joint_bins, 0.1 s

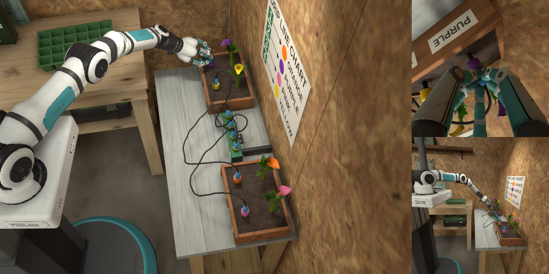R joints -63 83 42 -66 37 96, 558 687 128, 72 21 -66, 64 18 75, 16, tips 0 -13 147, 12 -3 147, 11 13 149, -12 14 149, -12 -4 147. Torso joints 847. Base. Camera 573 -483 1342, -1 54 -84, 100 0 -2

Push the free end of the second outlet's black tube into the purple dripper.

128 126 132 126 128 130 29 128 125 128 130 127 128 130 131 127 126 131 127 126 127 128 128 128 128 128
